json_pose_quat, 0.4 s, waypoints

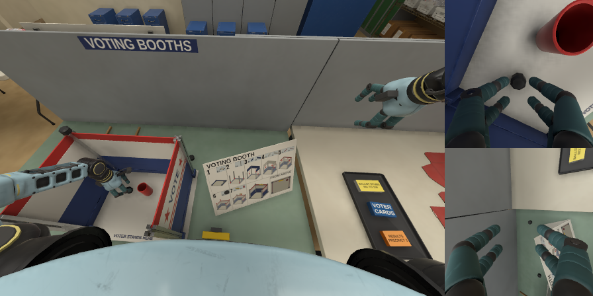R 487 -396 479, 52 -7 -85, -85 0 -52, 56, tips 19 -37 131, 19 36 131, -19 36 131, -19 -36 131. L 333 503 67, 0 -1 -100, -84 -55 1, 30, tips 18 23 131, 19 -23 131, -19 -23 131, -19 23 131. Base. Camera 123 5 781, 55 4 -83, 7 -100 0
{"right": {"position": [0.487, -0.396, 0.479], "rotation": [0.168, -0.673, 0.687, -0.217], "gripper": 0.056, "thumb": [0.019, -0.037, 0.131], "index": [0.019, 0.036, 0.131], "middle": [-0.019, 0.036, 0.131], "ring": [-0.019, -0.036, 0.131]}, "left": {"position": [0.333, 0.503, 0.067], "rotation": [0.003, 0.879, -0.476, 0.000], "gripper": 0.030, "thumb": [0.018, 0.023, 0.131], "index": [0.019, -0.023, 0.131], "middle": [-0.019, -0.023, 0.131], "ring": [-0.019, 0.023, 0.131]}, "base": [0.000, 0.000, 0.000]}

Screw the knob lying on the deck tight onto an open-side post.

{"right": {"gripper": 0.057, "index": [0.019, 0.037, 0.131], "middle": [-0.019, 0.037, 0.131], "ring": [-0.019, -0.037, 0.131]}, "left": {"position": [0.334, 0.502, 0.050], "rotation": [0.003, 0.923, -0.384, 0.000], "index": [0.019, -0.024, 0.131]}}
